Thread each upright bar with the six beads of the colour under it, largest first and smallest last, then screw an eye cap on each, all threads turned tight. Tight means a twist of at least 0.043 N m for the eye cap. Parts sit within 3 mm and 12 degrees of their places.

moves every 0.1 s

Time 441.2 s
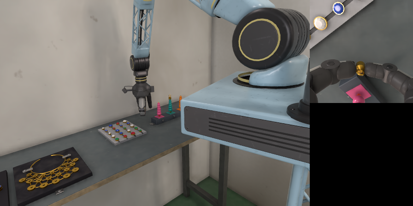C518 R480595513500600501501499600011t500481657i530609670m500514659r470609669e505429459

R513464489500471500500i500496502r500492505
R511476493499460499500r500492505
R509481494499455499500i500495503r500493504
R507485495500452500500i500494503
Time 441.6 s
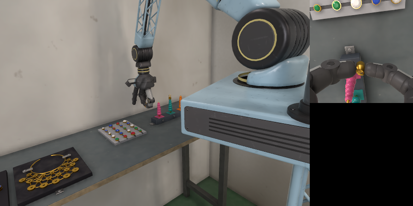C518 R484585511500600500447500585011t500480658i530604672m500514659r470600674e516419457

R507486496500452500500
R508487496500453500500
R508487496500453500500i500496502r500498501
R508488495500453500500
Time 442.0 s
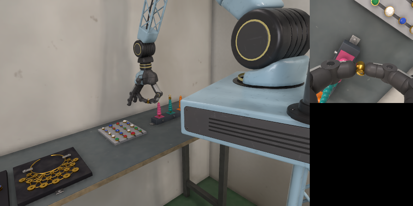C518 R487581509500600500409499542011t500480658i530599675m500514659r470599675e528414460

R509489496500453500500
R508489497500453500500
R509490496500453499500
R509490496500453499500
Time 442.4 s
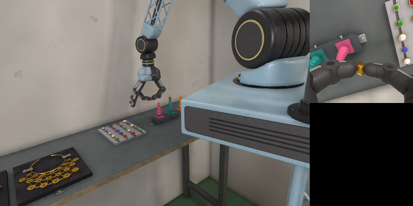C518 R491576507500600500405500469011t500480658i530597676m500514659r470598676e539412462

R509491496500453500500
R510491497500453500500
R512491497500454500500
R512492498500453500500
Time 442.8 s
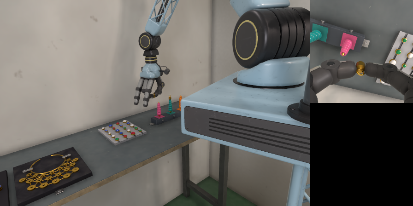C518 R495572506500600500443500418011t500480658i530597676m500514659r470598676e551411465

R512493498500453500500
R513494499500453500500
R513496500500453500500
R513499503500453500500
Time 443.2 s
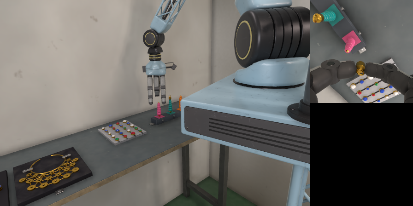C518 R500570506500600500506500400011t500480658i530597676m500514659r470598676e563412468

R512503507500453500500
R507506510500453500500
R502509512500454500500
R498509512501460500500
